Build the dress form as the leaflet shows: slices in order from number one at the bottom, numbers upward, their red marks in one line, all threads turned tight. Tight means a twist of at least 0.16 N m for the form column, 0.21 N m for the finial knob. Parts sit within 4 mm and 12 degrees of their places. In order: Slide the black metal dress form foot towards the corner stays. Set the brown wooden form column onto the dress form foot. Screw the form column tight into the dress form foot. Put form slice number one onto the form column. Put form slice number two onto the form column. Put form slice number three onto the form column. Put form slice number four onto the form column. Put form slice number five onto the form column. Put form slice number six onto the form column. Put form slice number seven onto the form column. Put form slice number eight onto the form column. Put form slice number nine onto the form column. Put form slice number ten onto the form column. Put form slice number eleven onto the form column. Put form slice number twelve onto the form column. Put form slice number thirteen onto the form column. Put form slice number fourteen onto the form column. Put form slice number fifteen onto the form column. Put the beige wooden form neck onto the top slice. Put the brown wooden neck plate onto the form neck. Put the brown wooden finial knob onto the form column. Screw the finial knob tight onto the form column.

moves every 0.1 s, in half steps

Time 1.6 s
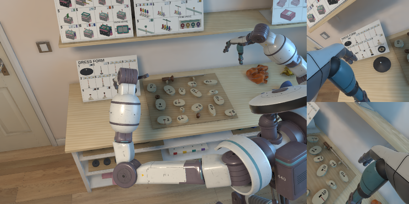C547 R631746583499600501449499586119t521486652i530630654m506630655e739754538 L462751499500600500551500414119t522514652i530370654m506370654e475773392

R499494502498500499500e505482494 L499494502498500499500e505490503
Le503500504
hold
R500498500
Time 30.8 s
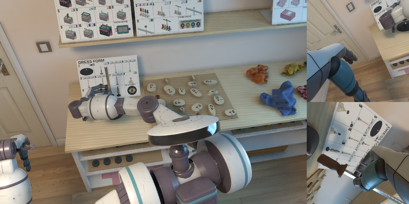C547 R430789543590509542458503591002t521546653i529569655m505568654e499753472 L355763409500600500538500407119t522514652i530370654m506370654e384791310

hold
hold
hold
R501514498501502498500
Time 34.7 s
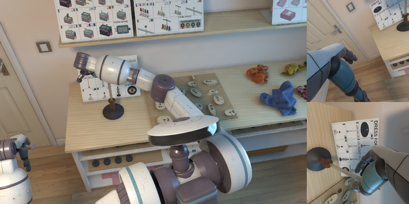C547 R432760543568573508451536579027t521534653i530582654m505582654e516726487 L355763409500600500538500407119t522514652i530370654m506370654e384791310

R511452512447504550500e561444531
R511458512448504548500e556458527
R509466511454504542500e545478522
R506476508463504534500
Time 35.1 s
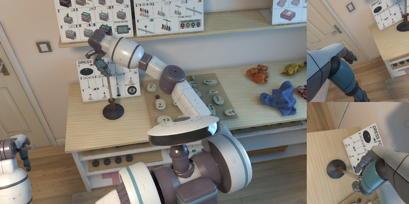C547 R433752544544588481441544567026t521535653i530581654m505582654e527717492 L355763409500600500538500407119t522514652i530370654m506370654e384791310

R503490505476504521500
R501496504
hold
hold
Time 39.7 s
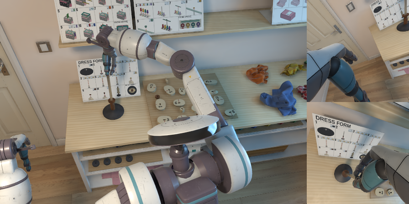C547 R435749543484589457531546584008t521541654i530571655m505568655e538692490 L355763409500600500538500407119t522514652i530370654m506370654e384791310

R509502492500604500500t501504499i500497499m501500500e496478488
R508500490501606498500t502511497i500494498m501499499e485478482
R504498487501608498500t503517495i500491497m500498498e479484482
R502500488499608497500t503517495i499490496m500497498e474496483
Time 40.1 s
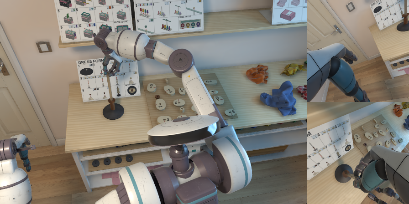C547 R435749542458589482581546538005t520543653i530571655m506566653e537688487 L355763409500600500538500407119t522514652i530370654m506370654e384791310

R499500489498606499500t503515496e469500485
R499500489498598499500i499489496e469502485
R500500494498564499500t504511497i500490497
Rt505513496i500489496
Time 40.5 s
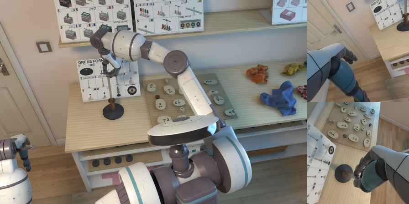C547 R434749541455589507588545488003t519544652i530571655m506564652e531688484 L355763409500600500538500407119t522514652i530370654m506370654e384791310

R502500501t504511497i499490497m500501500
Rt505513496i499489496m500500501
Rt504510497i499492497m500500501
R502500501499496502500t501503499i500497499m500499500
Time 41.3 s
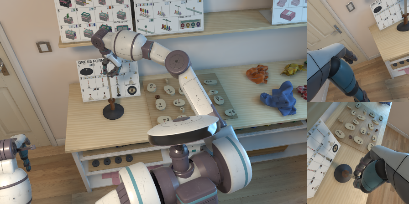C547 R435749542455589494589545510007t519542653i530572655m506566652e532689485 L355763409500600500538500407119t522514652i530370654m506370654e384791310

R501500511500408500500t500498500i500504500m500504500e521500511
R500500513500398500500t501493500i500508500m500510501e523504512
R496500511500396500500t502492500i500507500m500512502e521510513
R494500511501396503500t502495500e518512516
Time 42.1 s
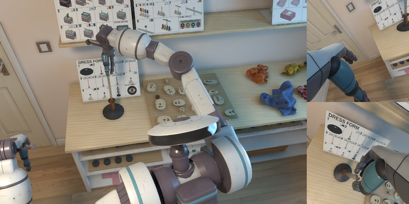C547 R435749544503589454498546589024t521536653i530580655m506580654e536694490 L355763409500600500538500407119t522514652i530370654m506370654e384791310

R487502502501398503500e489526507
R487500500499398502500e482530502
R489500496500398500500e475530500
R489500494500398500500e472528497
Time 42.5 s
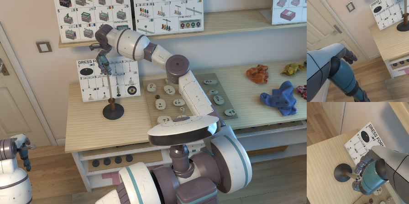C547 R434749544532589468438545564024t521536653i530580655m506580654e532700490 L355763409500600500538500407119t522514652i530370654m506370654e384791310

R492502493500398500500e468528495
R492500491498398499500e465534490
R494502492498404499500e463534490
R496500494498438499500
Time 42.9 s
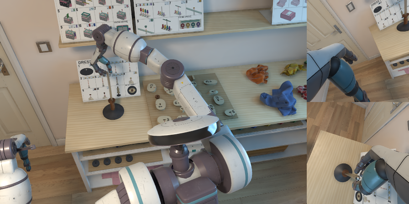C547 R432749544545589497411545508024t521536653i530580655m506580654e526706489 L355763409500600500538500407119t522514652i530370654m506370654e384791310

R499502497
R502500501
hold
R500500500500498500500t500501500i499498500m500498500
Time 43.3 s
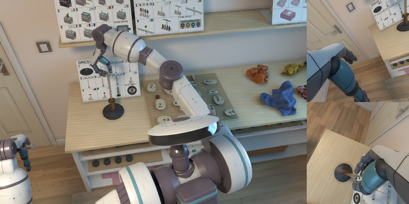C547 R433749544545589498411545504024t521536653i530580655m506580654e524707488 L355763409500600500538500407119t522514652i530370654m506370654e385791310

R499500497500486500500t500504500i499495500m500495500
R497500497500476500500i500495500
Rt500504500i500494500m500495500
R500500500500498500500t500503500i500494500m500495500
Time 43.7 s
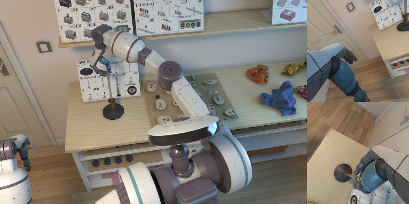C547 R432749543545589503411545494015t521540653i530575655m506575654e523708487 L355763409500600500538500407119t522514652i530370654m506370654e385791310

R502500501500508500500t500503500i500494500m500495500
R501500503500516500500t500499500i500494500m500495500
R503500505500532500500i500499499m500495500
R503500505500550500500i500500499m500495500
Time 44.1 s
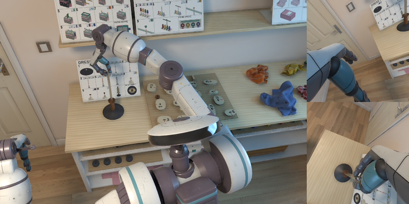C547 R432749544545589495411545510010t521539653i530571655m506567655e524707488 L355763409500600500538500407119t522514652i530370654m506370654e385791310

R506500508500574500500t501504499i500495498m500500499e528486511
R509500510500594500500t502510498i500491498m500500499e538478513
R511500510502604501500t503516496i499488497m500499498e542474514
R510500508502606501500i499487496e543474510
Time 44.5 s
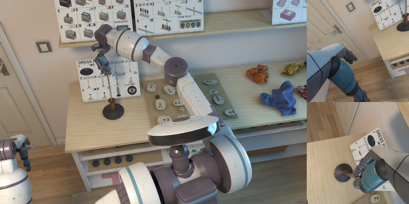C547 R433749544532589468437546563006t520542653i530569655m506566653e530704490 L355763409500600500538500407119t522514652i530370654m506370654e384791310

R513500504502606501500t503514496m500498499e534474511
R514500503500604500500e530474506
R513500500500604500500t504508498i499491497m500500501e521474501
R513500498500606500500t504507499i499492497m500501501e516472497
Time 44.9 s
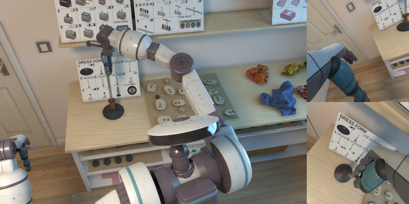C547 R434749544500589455498545589005t519542653i530569655m506565653e537698492 L355763409500600500538500407119t522514652i530370654m506370654e385791310

R512500496500606500500t504505499i499493498m500502501e508478496
R511500493501606498500e501482492
R508500490499606497500e491486489
R506500489498604499500e485486489
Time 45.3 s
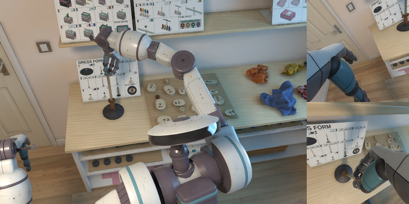C547 R435749543468589467561545565007t520541653i530569655m506567654e539694491 L355763409500600500538500407119t522514652i530370654m506370654e384791310

R504500489498604499500e479490487
R502500488498604499500t503508498i500493497e475496487
R498500487498606499500t503509498i500492497m500499500e471500486
R496500488498598499500t503511497i499491497m500499499e469502485
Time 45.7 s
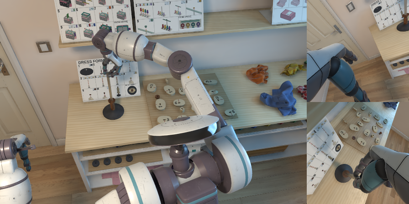C547 R435749542454589498589546504006t520542653i530569655m506566654e535692488 L355763409500600500538500407119t522514652i530370654m506370654e384791310

R496500492498562499500t503512497i499490497m500498499
R499500497498524499500t504513497i499488496
Rt503508498i500491497m500501500
Rt503506498i499492497
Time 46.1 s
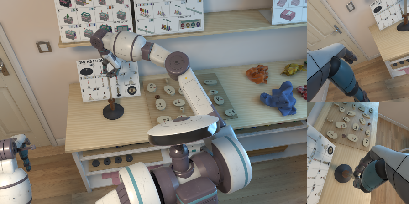C547 R435749541456589506588545487005t520542653i531569656m506566653e532692487 L355763409500600500538500407119t522514652i530370654m506370654e384791310

Rt502505499i499494498m500501501
R500500500499496502500t501502500i500498500m500499500
R499500502499490502500t500501500i500501500
R499500502500472500500t500501500m500500499
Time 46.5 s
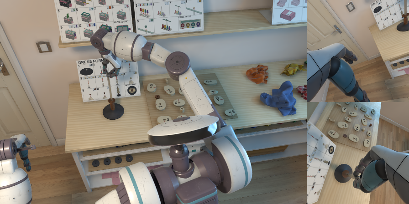C547 R435749542455589505589545490007t520541653i530570656m506566653e532692487 L355763409500600500538500407119t522514652i530370654m506370654e384791310

R501500504500452500500t500500499i500501500m500501500
R501502509500428500500t500499500i500501500m500502500
R501502511499410502500t500497500i500503500m500504500e523500512
R498500512499400502500t501493500i500510499m500510500e524500510
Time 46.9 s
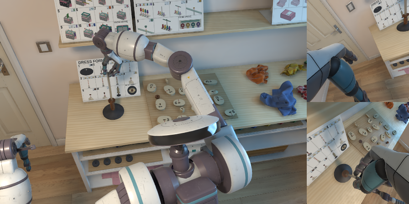C547 R435750542460589479580545540011t520539653i530573656m506569653e536693489 L355763409500600500538500407119t522514652i530370654m506370654e384791310

R496498511500398500500t501493500i500515499m500511501e520506509
R494500511502398501500t501496500i500507499m500509501e515510511
R492502510501398503500t501499500i500500499m500505501e513512511
R491500508499398502500t501501500e506516508
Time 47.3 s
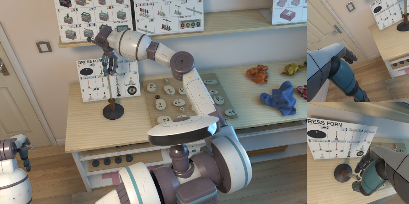C547 R435749543485589457531546584026t521534653i530581654m506579654e538695491 L355763409500600500538500407119t522514652i530370654m506370654e384791310

R491500508500398500500t500502500i500498500e498522506
R488500504499398502500e490524505
R489500502499398502500t500501500e489524502
R487500500499398502500e482522498
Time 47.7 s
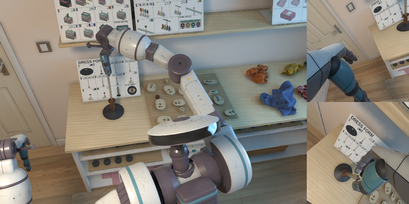C547 R434749544518589458466546582024t521536653i530580655m506580654e535700492 L355763409500600500538500407119t522514652i530370654m506370654e385791310

R489500496499398502500
R489500494500398500500
R491502495500398500500
R492502491500398500500e467516487
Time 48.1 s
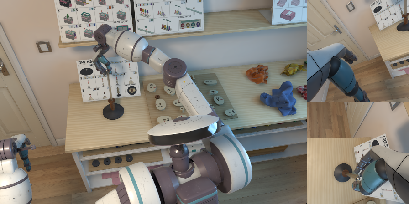C547 R433749544542589482419545536024t521536653i530580655m506580654e529705490 L355763409500600500538500407119t522514652i530370654m506370654e385791310

R494502492500404500500
R497498495500438500500
hold
hold
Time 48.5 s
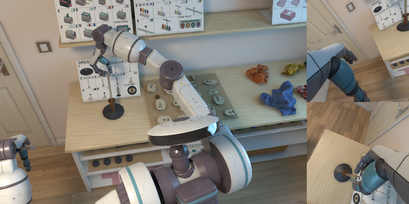C547 R432749544545589498411545505024t521536653i530580655m506580654e524707488 L355763409500600500538500407119t522514652i530370654m506370654e385791310

hold
R499500497498486499500t500501500i500499500m500499500
R497500495498474499500t500504500i500495500m500496500
hold
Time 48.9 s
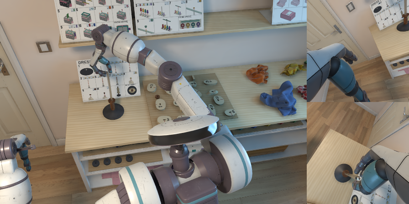C547 R432749543545589502411545495020t521538653i530577655m506578654e523708488 L355763409500600500538500407119t522514652i530370654m506370654e385791310

R500500500501498498500t500504500i500495500m500496500
R501500503500508500500t500504500i500495500m500496500
R501500503500516500500i500495500m500496500
R503500505500532500500t500499500i500495500m500496500
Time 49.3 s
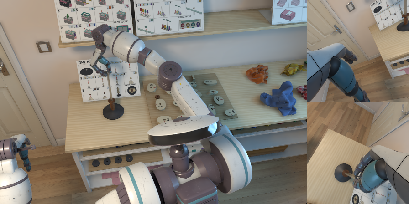C547 R432749544546589499411546502011t521541653i530572655m506573654e523708488 L355763409500600500538500407119t522514652i530370654m506370654e385791310

R503500505500550500500i500499500m500496500
R504500508500574500500m500496500e532486511
R508500509502594501500m500496500
R512500508502604501500m500496500e545474517
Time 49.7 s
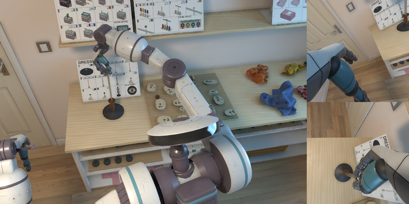C547 R433749544538589474427546550012t520538653i530572655m506568654e528706490 L355763409500600500538500407119t522514652i530370654m506370654e384791310

R513500506502604501500t501502500i499498500m500501501e544472513
R513500506502606501500t502508498i499495498m500500499e537470508
R511500504502606501500t502513497i499491497m500499499e532472505
R513500500500606500500t502516496i500489496m500497498e525476502
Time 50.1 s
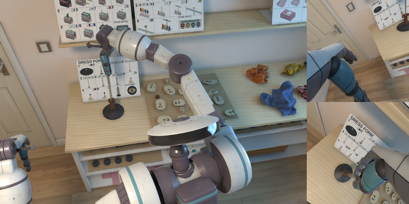C547 R434750544509589455482546587008t520540653i530571655m506567653e536700492 L355763409500600500538500407119t522514652i530370654m506370654e384791310

R513500498500604500500e520476498
R512500496500606500500t503511497e512476496
R510500495500606500500t503508498i499492497e503478492
R507500492500606500500t503506499i499493498m500500501e497482491
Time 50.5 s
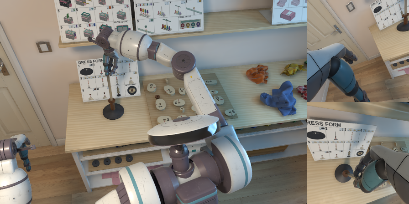C547 R435750543474589462547546575005t520543653i531570654m506565653e539695491 L355763409500600500538500407119t522514652i530370654m506370654e384791310

R506498489501604498500t503505499i499494498m500501501e487486487
R504498489499604497500t503507498i499493498e480490485
R502500488498604499500t503509498m500499500e473494487
R499500489498606499500t504510497i499491497m500499499e471500486
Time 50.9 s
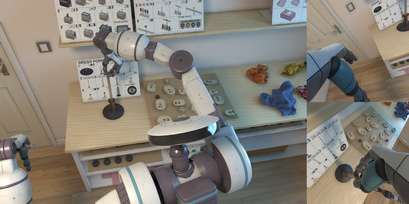C547 R435750542456589486584546529005t519543653i530570655m506566653e537692489 L355763409500600500538500407119t522514652i530370654m506370654e384791310

R498500489498598499500t504511497i499490497m500498499e467504487
R498500493498562499500t504512496i499490496
R499500497498524499500t504509498i499491497
Rt504508498i500492497m500501500
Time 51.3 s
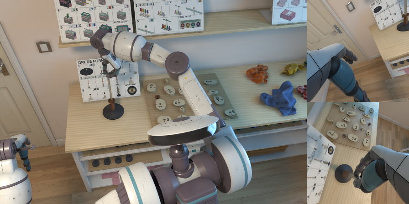C547 R434750542455589507588545487003t520543652i530570655m506564652e532693487 L355763409500600500538500407119t522514652i530370654m506370654e384791310

Rt504509498i500491497
R501500498499498502500t503507498i500493497m500501500
R500500500499496502500t501503499i499498499m500499500
R502500501499490502500t499500500i499500500m500499500
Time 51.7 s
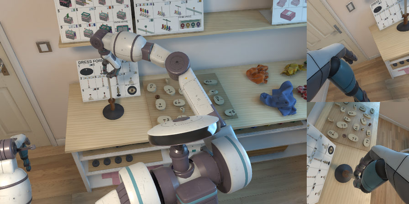C547 R434750541455589506588545488005t520543652i530570655m506565652e532693487 L355763409500600500538500407119t522514652i530370654m506370654e384791310

R501498503500474500500t500499500i499501500m500501500
R503498505500452500500t500499500i500501500
R501500509499428502500t500499500i500501500m500502500e520496509
R501500511499408502500t500497500i500503500m500503500
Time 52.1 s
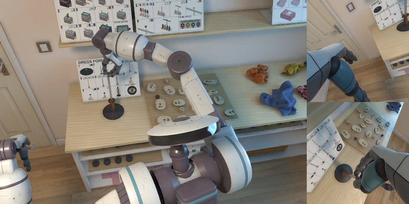C547 R435750542456589491587545518007t519541653i530572655m506566652e535693488 L355763409500600500538500407119t522514652i530370654m506370654e384791310

R499500510500400500500t501494500i500509500m500510501
R496502511500398500500t501494501m500512502e517510512
R494502513500398500500t501496501i500505500m500510502e512510508
R492498510501398503500t501499500e513512511
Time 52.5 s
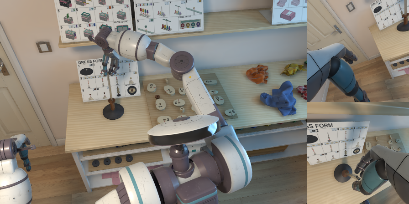C547 R435750543478589460546546576024t520535653i530580655m506578654e537694490 L355763409500600500538500407119t522514652i530370654m506370654e385791310

R491500508501398503500t501501500m500503500e505516510
R492500506499398502500e497520508
R489502502500398500500e491524503
R487500502499398502500e485524501
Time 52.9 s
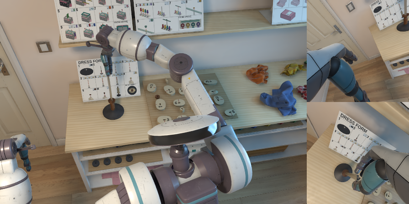C547 R434750544506589454490546588024t521536653i530580655m506580654e536699492 L355763409500600500538500407119t522514652i530370654m506370654e384791310

R487500500499398502500e479526499
R488500498499398502500e476528496
R491502495500398500500e467524493
R492500493500398500500e466518489
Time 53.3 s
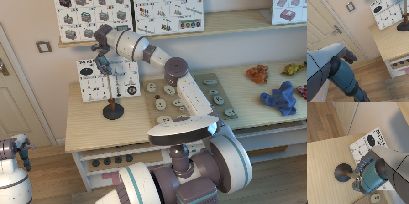C547 R433749544538589474427546551024t521536653i530580655m506580654e530704491 L355763409500600500538500407119t522514652i530370654m506370654e384791310

R492500491500396500500
R494500492500404500500
R496502494498440499500
R501500498498478499500
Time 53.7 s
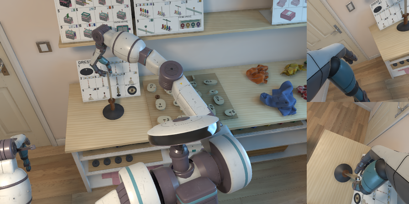C547 R432750543545589497411545506024t521536653i530580655m506580654e524708488 L355763409500600500538500407119t522514652i530370654m506370654e384791310

R502500501
R502500501500500500500
hold
R498500499500498500500t500502500i500498500m500499500
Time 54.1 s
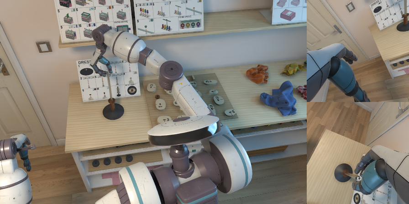C547 R433750544545589498411545504024t521536653i530580655m506580654e524708488 L355763409500600500538500407119t522514652i530370654m506370654e385791310

R498500499500486500500t500506500i500494500m500496500
R497500497500476500500
Rt500505500i500494500m500496500
R501500498501498498500t500502500i500494500m500496500
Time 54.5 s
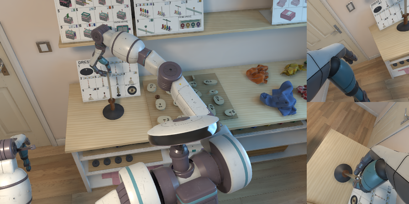C547 R432749543545589503411545495014t521541654i530574655m506576654e522708488 L355763409500600500538500407119t522514652i530370654m506370654e384791310

R502502501501508498500t501500500i500494500m500496501
R499502502500516500500m500495500
R501500504500532500500i500499499m500495500
R503500505500550500500m500494499e518490508
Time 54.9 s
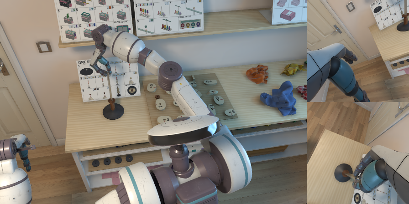C547 R432750544546589497411546506011t521539654i530570655m506570655e523708488 L355763409500600500538500407119t522514652i530370654m506370654e384791310

R506500508500574500500m500495500
R508500509502594501500t501504499i500498500m499500500e539476515
R509500510502602501500t502509498i500495499m500500499e544474515
R510500508502604501500t502514496i500491497m500499498e543472510
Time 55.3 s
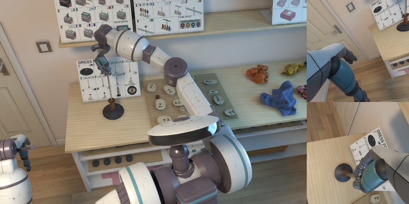C547 R433750544533589467437546563009t520540653i530571655m506567654e530704490 L355763409500600500538500407119t522514652i530370654m506370654e385791310

R513500506502606501500t503516495i499489496m501497498e537474510
R512500502502606501500e533474507
R513500500500606500500e525474502
R511500499500606500500t503513497e514474496
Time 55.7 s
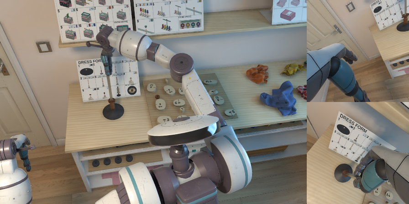C547 R434750543500589454499546589004t520543652i529570655m507565652e537699492 L355763409500600500538500407119t522514652i530370654m506370654e384791310

R511500498500606500500e510478495
R511500493500606500500e502480494
R509500492498606499500e494486492
R507500492498604499500e485486489
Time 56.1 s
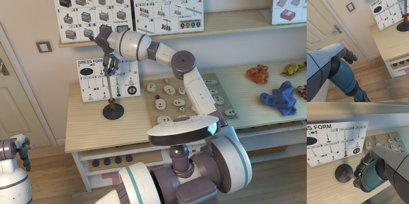C547 R435750543468589467561546565004t520543653i529570655m507565652e539694491 L355763409500600500538500407119t522514652i530370654m506370654e384791310

R506500489498604499500e480492489
R502500488498604499500e475496487
R500500487498606499500e471500486
R498500489498598499500e469502485
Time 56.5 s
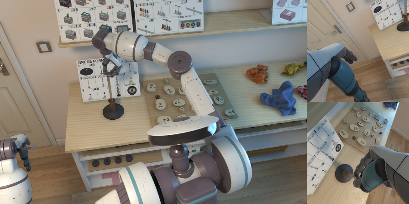C547 R434750542454589499589546504004t520543653i529571655m507565652e535692488 L355763409500600500538500407119t522514652i530370654m506370654e384791310

R499500491498562499500
R499500496497524501500
hold
hold
